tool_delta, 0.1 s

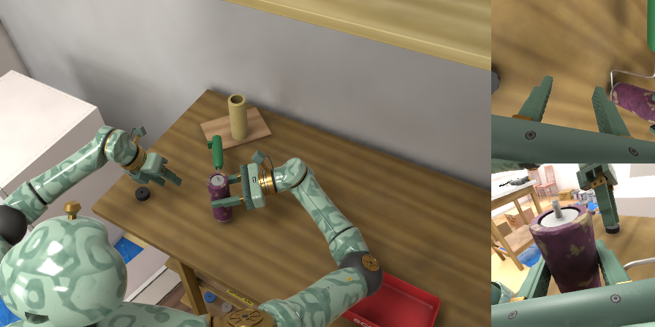R -126 879 651, -98 18 -9, -9 -2 100, 53. L -263 909 721, 47 87 12, 85 -41 -33, 52. Base. Camera 1778, -4 76 65, 100 6 0

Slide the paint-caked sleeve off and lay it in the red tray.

R498500500500500500490 L499523518486512535500
